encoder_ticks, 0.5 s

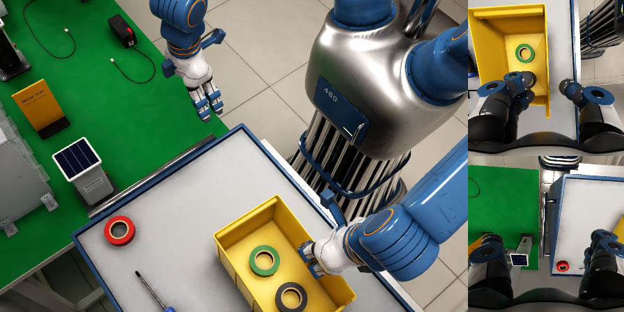R joints -14 36 -4 82 -19 67 -72, 535 -132 1152, 0 0 -100, 0 100 0, 115, tips 0 -72 116, 15 70 117, -15 70 117. L joints 18 35 8 72 -5 74 -13, 536 279 1153, -2 -34 -94, -100 6 0, 35, tips 0 30 116, 15 -28 118, -15 -28 118. Torso joints 278. Camera 810 370 1913, -29 -37 -88, -79 61 0
1894,2461,1998,2981,1835,2806,1231,115,0,-72,116,15,70,117,-15,70,117,2251,2446,2141,2867,1987,2896,1903,35,0,30,116,15,-28,118,-15,-28,118,278

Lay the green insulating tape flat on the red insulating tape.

1894,2460,1998,2981,1835,2805,1231,115,0,-72,116,15,70,117,-15,70,117,2277,2489,2131,2930,1983,2789,1877,18,0,20,116,15,-19,118,-15,-19,118,278
